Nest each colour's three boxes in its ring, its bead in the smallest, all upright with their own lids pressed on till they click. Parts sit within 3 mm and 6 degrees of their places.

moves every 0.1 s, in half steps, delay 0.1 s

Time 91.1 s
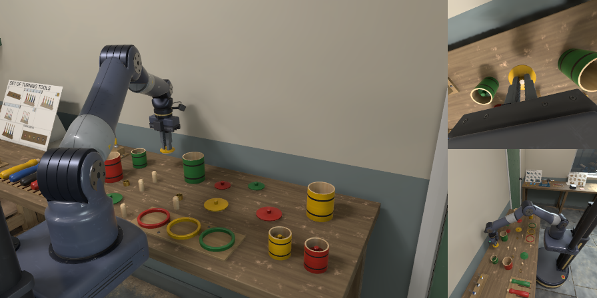C522 R445633582500600500586500450011e433540506

R546456430
R554476420
R559488413
R560496409
R558496409
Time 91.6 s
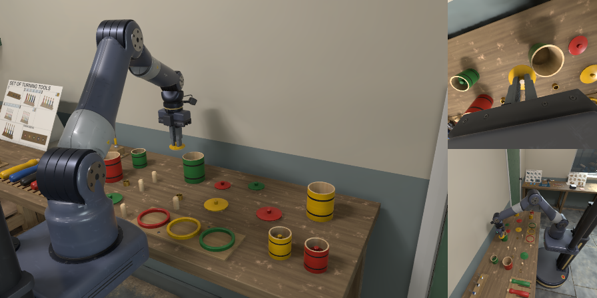C522 R458627563500600500586500450011e438527494

R557496410
R559496413
R559496411500500500500
R557496410
R559496411
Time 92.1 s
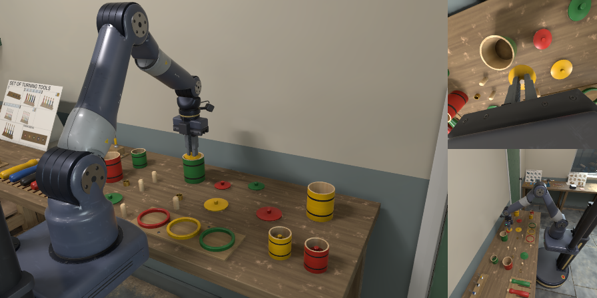C522 R474627539500600500587501450011e444517480

R559496411
R559496411
R559496411
R557496410
R557496410
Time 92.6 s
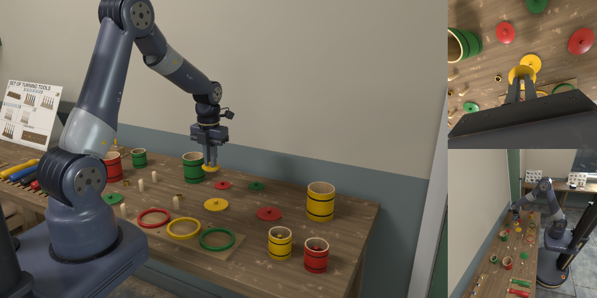C522 R492626512499600500587501450011e452511465

R559496411
R559496411
R559498411
R559498411
R559498413
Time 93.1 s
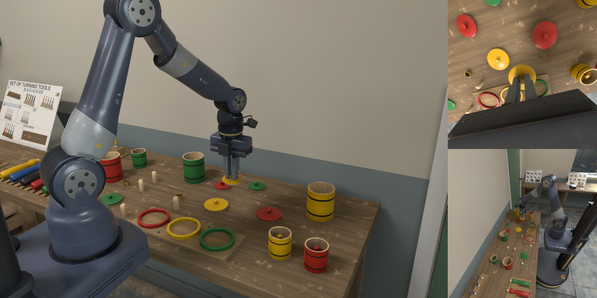C522 R507626490499600500587501450011e456509456

R559496413
R559496411
R557498412501500498500
R555498416
R555500418
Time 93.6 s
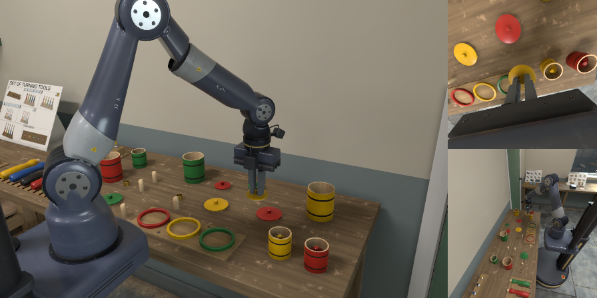C522 R523625466500600501587500450011e463510446

R549504427
R540508438
R530516456
R520522471
R508524486
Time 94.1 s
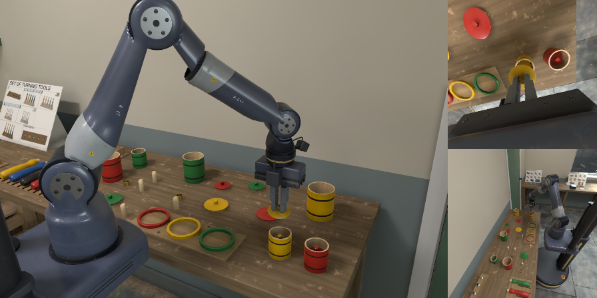C522 R534628449500600500587500450011e472514438

R502518494
R498510499
hold
hold
hold
hold
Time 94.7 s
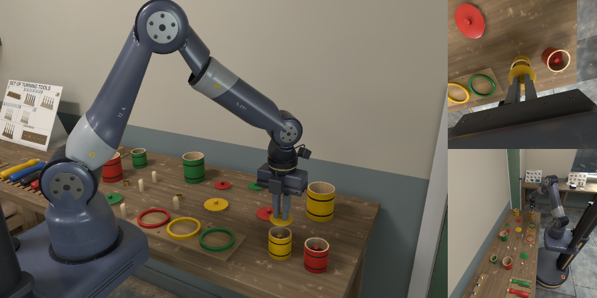C522 R535631449500600500587500450011e474516438

hold
R499500502
R499500504
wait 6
R498508499
R496518499
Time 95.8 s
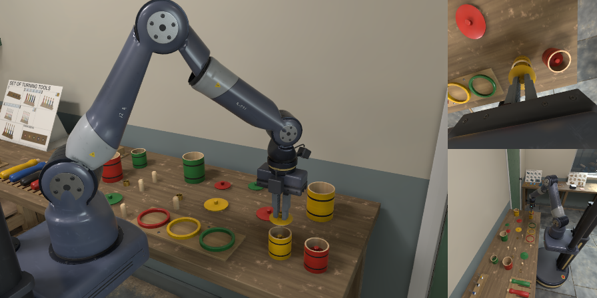C522 R535631449500600500587500450011e474516439

R496528499
R498532499
R500528500
R500520500
R498514499
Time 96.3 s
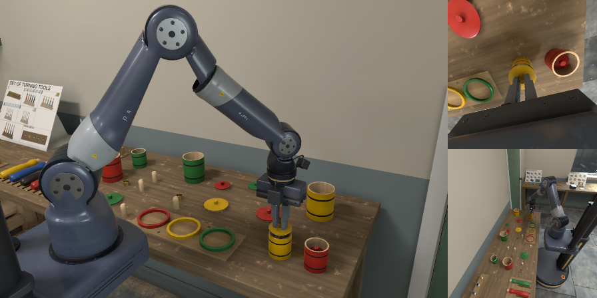C522 R534639449500600500587500450011e478519439

R498510499
R498510499
R498512499
R498510499
R498514499
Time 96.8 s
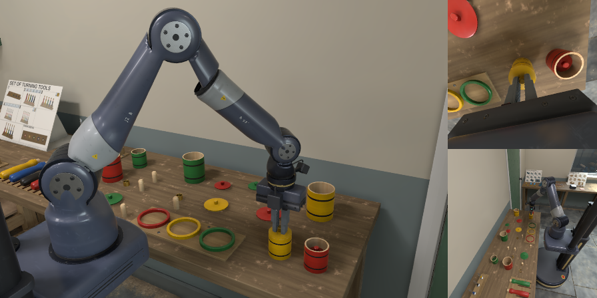C522 R534641449500600500587500450011e480520439

R498514499
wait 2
R498494499
R498472499
R502434505
R510410512
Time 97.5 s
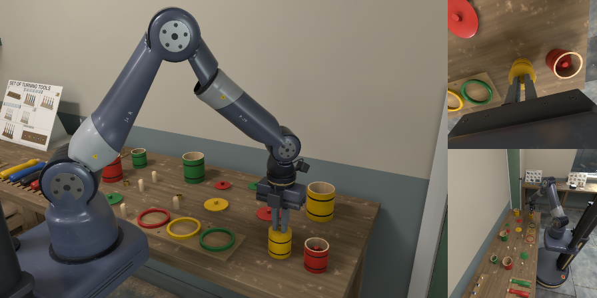C522 R534638449500600500587500450011e476517439

R525408531
R539422549
R554444567
R563462577
R566472580
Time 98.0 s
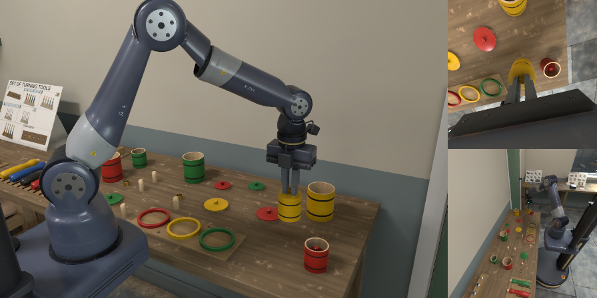C522 R543618459500600500586500450011e473516442

R566474580
R566476580
R563478577
R556482568
R548488559
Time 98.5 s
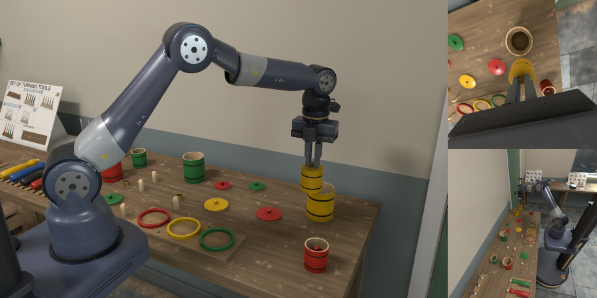C522 R561611482500600500586500450011e485530453

R537502544
R524514533
R513518516
R505516504
R498508499
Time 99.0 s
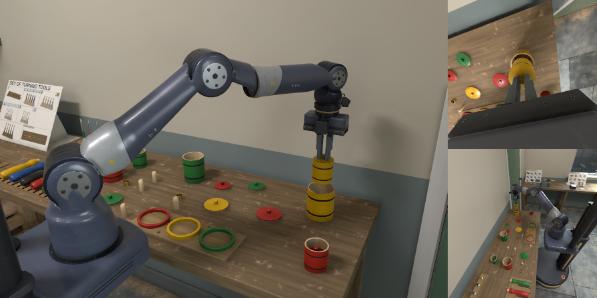C522 R570612493500600500586500450011e493543460

hold
hold
hold
R499498497
hold
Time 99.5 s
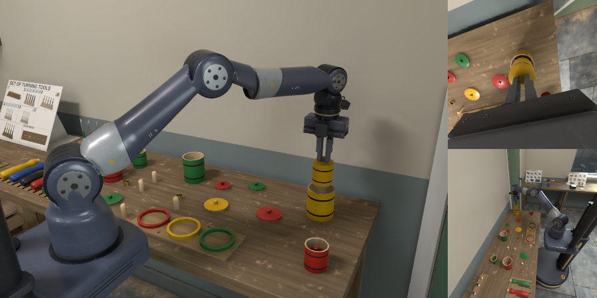C522 R570614493500600500586500450011e493544460

hold
R499496497
hold
R499498497
hold
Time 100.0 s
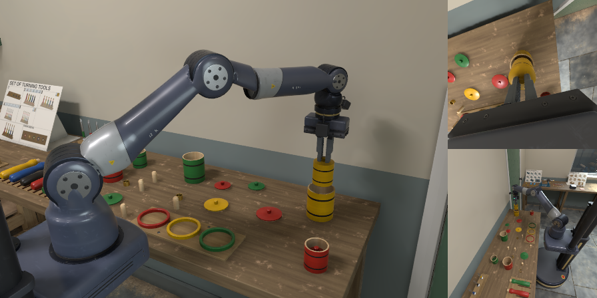C522 R570614493500600500586500450011e493544460

hold
hold
hold
hold
hold
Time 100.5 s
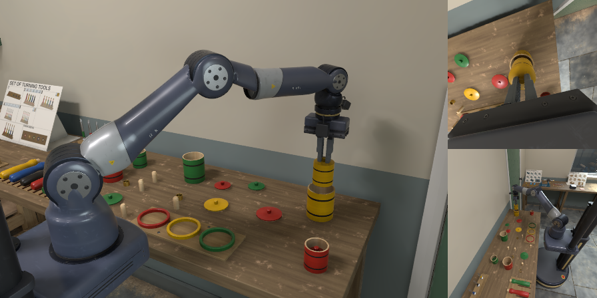C522 R570614493500600500586500450011e493544460

hold
R496496499
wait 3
R498498499
hold
hold
R496510500
R496522500
R496540499
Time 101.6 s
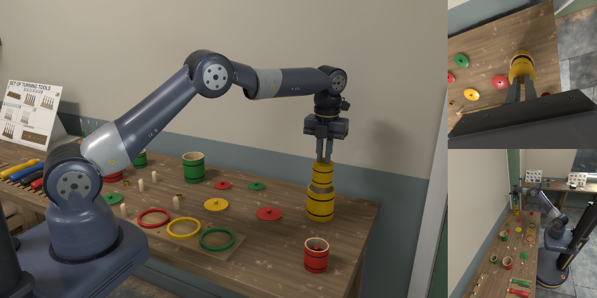C522 R570615493500600500586500450011e493543460

R498554499
R498562499
R498560499
R496554499
R496546499
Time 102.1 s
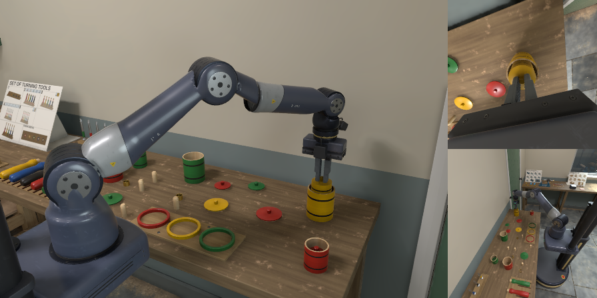C522 R570631493500600500586500450011e495548461

R498536499
R498530499
R499518497
R499510497
R498504499
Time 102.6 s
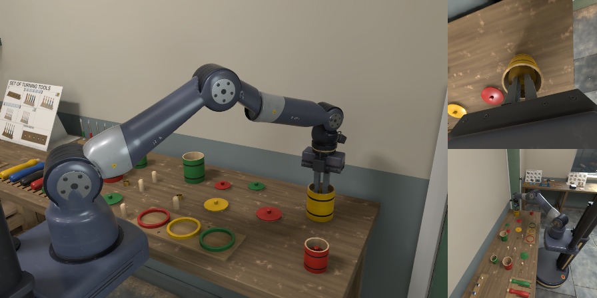C522 R570640493500600500586500450011e497552462

hold
hold
R498500499500500500510
R498498499500500500507
hold
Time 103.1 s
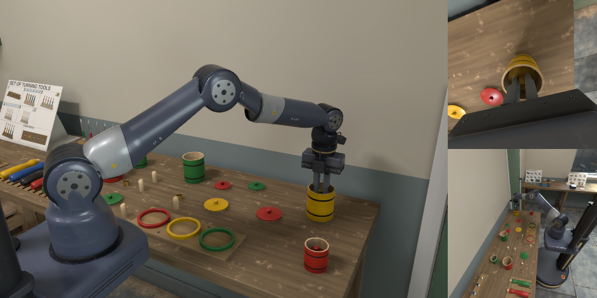C522 R570640493500600500586500450018e497552462

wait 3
R499484497
R496466499
R492450505
R484448515
R466462532
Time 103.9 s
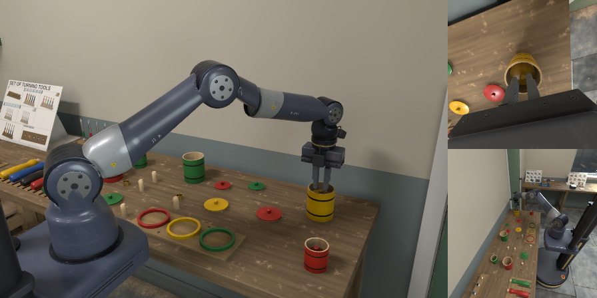C522 R569633494500600500586500450018e495547462

R449480551500500500506
R437498564
R431508570
R431512570
R429514569
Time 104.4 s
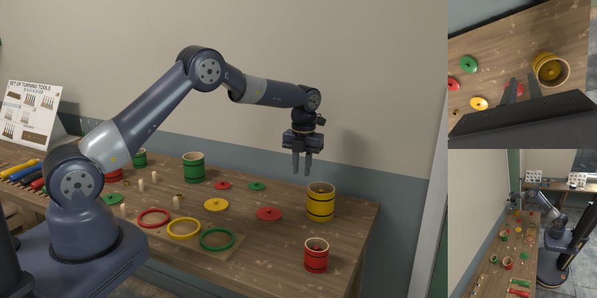C522 R556630508500600500586500450024e488541468

R431514570
R431514570
R432514566
R438514562
R445516556
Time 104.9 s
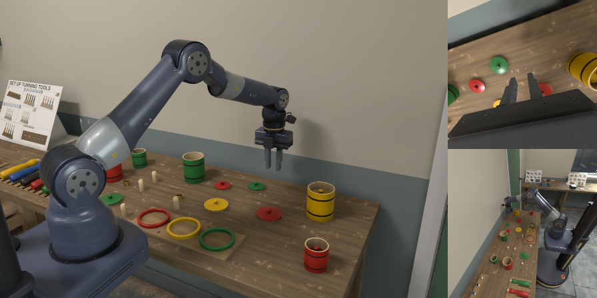C522 R537635527500600500586499450024e479539478

R453520544
R468524528
R480528518
R490524509
R497518501
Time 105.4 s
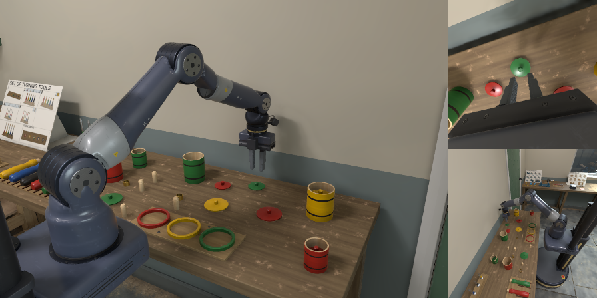C522 R526641538500600500586500450024e475542485

R499508497
hold
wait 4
R501498498
hold
hold
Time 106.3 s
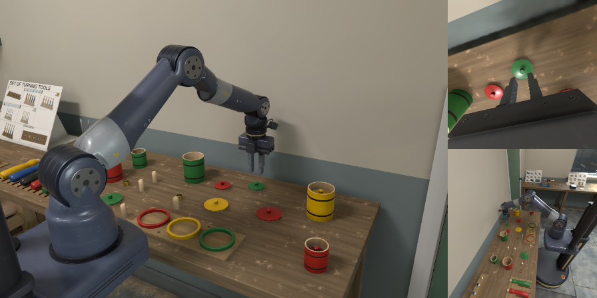C522 R526644539500600500586500450024e475543486

hold
R501508498
R501518498
R501532498499500502500
R501540498
R501538498
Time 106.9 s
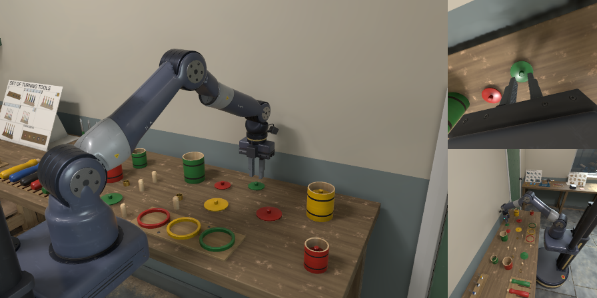C522 R526649539499600500586500450024e476546487

R499530497
R499522497
R498514499
R498506499
hold
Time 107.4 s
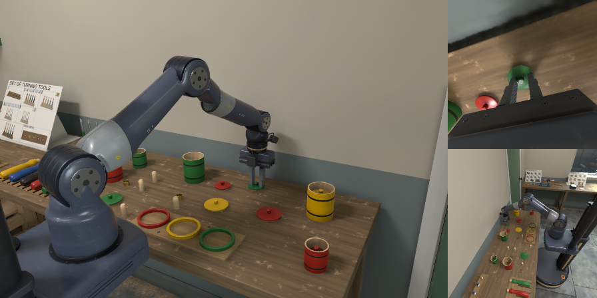C522 R526656539499600500586500450024e478550489

hold
R501498498500500500475
hold
hold
hold
